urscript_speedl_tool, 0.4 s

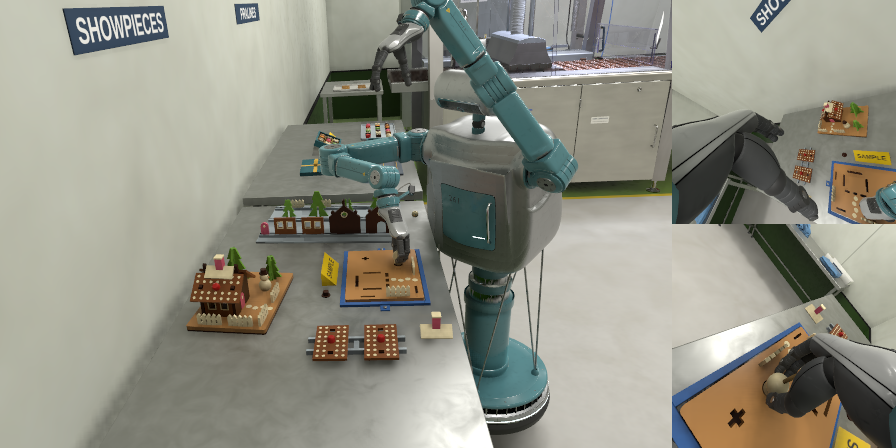R 137 666 1328, -3 99 12, 20 12 -97, 26, tips 15 25 124, 24 66 125, 7 66 125. L 123 187 1287, -5 100 -4, 75 6 66, 96, tips 15 12 123, 21 -106 124, 4 -106 125. Base. Camera 711, -2 39 92, 100 6 0

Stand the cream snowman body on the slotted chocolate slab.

speedl(in_tool([0.000, 0.007, 0.016, -0.07, 0.01, 0.00]), a=5) # right
rq_move(224) # right
set_thumb([0.000, 0.000, 0.000]) # right
set_index([0.000, 0.000, 0.000]) # right
set_middle([0.000, 0.000, 0.000]) # right
speedl(in_tool([0.000, 0.000, 0.000, 0.00, 0.00, 0.00]), a=5) # left
rq_move(0) # left
set_thumb([0.000, 0.000, 0.000]) # left
set_index([0.000, 0.000, 0.000]) # left
set_middle([0.000, 0.000, 0.000]) # left
set_base([0.000, 0.000, 0.000])
